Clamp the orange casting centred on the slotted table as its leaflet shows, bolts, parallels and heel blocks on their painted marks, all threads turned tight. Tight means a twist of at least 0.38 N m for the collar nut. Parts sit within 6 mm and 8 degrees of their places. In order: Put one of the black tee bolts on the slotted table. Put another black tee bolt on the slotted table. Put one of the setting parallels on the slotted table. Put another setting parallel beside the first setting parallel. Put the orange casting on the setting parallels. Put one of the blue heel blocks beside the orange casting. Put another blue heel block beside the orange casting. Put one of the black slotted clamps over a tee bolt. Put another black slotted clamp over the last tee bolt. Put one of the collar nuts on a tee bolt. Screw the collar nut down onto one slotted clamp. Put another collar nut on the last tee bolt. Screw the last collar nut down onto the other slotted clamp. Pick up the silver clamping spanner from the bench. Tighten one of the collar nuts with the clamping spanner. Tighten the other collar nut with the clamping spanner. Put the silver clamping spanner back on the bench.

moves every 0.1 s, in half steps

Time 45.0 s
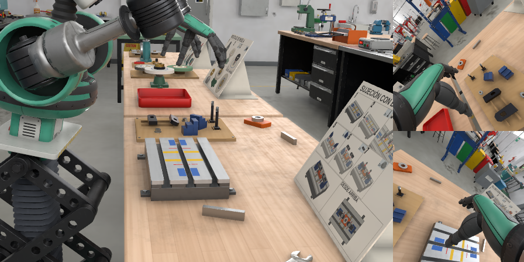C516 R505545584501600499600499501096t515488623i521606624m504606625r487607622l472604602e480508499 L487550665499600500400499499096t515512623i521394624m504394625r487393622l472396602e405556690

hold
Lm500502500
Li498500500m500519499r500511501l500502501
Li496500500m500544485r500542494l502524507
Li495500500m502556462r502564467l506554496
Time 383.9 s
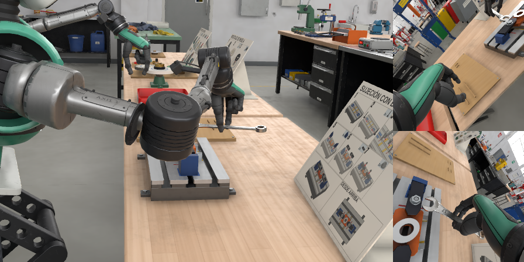C516 R521580549510599505529492595012t515533624i524560625m506560625r490543556l478542551e491554444 L455562636500600500401500514016t515475624i515431625m506457574r490460566l479461560e351536624

hold
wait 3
R498500498498502500500
R496500499498504500500
R496502497498506500500
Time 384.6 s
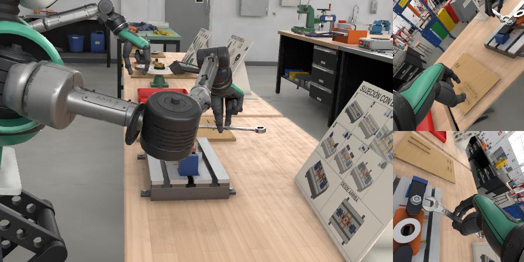C516 R521581549510599504531493595012t515533624i524560625m506560625r490543556l478542551e491553444 L455562636500600500401500514016t515475624i515431625m506457574r490460566l479461560e351536624

R496502497498508498500
R495504495496508499500
R496502497496508500500
R496502497498508500500
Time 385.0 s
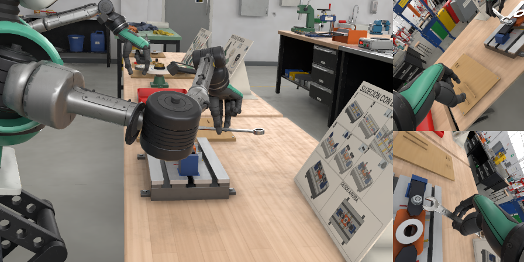C516 R520582548510599501536495593012t515533624i524560625m506560625r490543556l478542551e491553444 L455562636500600500401500514016t515475624i515431625m506457574r490460566l479461560e351536624

R494502497498506500500
R492502497498504500500
R490500499
R488498501
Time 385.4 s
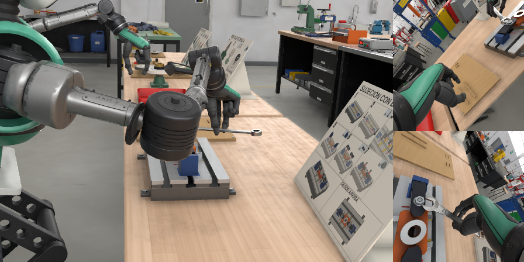C516 R518582548510599500539496592012t515533624i524560625m506560625r490543556l478542551e491553444 L455562636500600500401500514016t515475624i515431625m506457574r490460566l479461560e351536624

R488498501
R488498501
R488498501
R488498499
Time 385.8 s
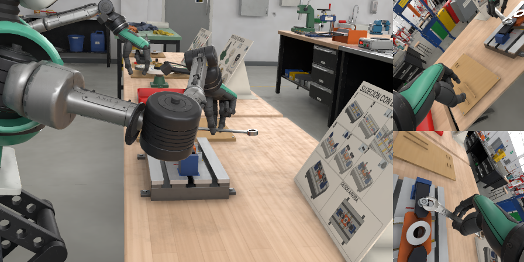C516 R516582548510599500539496592012t515533624i524560625m506560625r490543556l478542551e491554444 L455562636500600500401500514016t515475624i515431625m506457574r490460566l479461560e351536624

R488498499
R488500501
R490500501
R492498501
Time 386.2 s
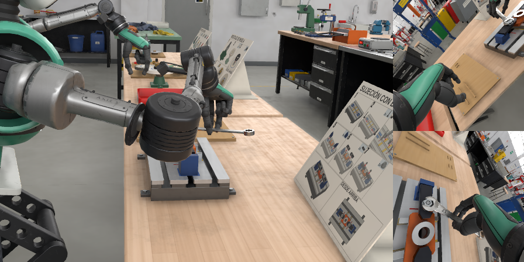C516 R514582548510599500539496592012t515533624i524560625m506560625r490543556l478542551e491554444 L455562636500600500401500514016t515475624i515431625m506457574r490460566l479461560e351536624

hold
Rt504523491i497487495m500489495
R498498500
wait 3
R498498496500504500500
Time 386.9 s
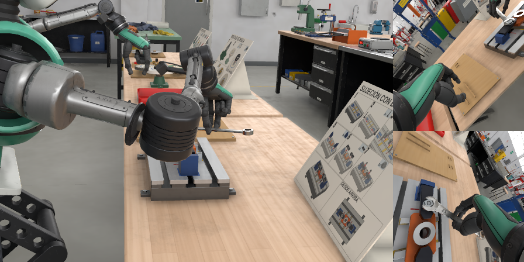C516 R513582548510599500539496592012t516533624i523560625m507560625r490543556l478542551e491554444 L455562636500600500401500514016t515475624i515431625m506457574r490460566l479461560e351536624

R497498494500508500500
R495500489500516500500
R492500483500524500500
R489498477500532500500e501494490
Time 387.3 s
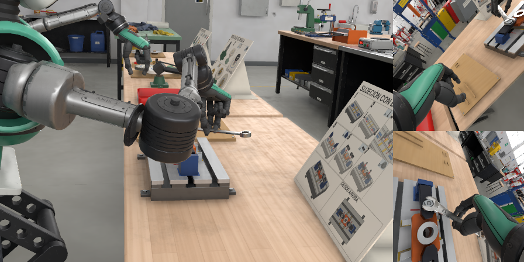C516 R512582546510600499550496586012t516533624i523560625m507560625r490543556l478542551e491554443 L455562636500600500401500514016t515475624i515431625m506457574r490460566l479461560e351536624

R485498476500536500500e501492492
R483498476498540500500
R481498476498542500500
R477498477498542500500
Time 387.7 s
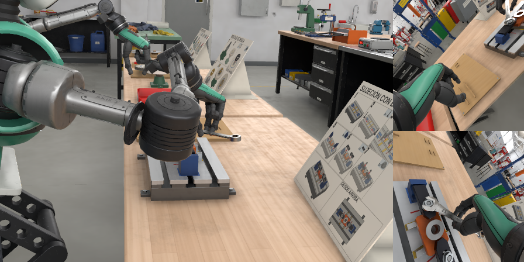C516 R509582541509600496572496569012t516533624i523560625m507560625r490543556l478542551e491553442 L455562636500600500401500514016t515475624i515431625m506457574r490460566l479461560e351536624

R477498477500540500500
R475498479500540500500
R473498481498540500500
R472498483498542500500
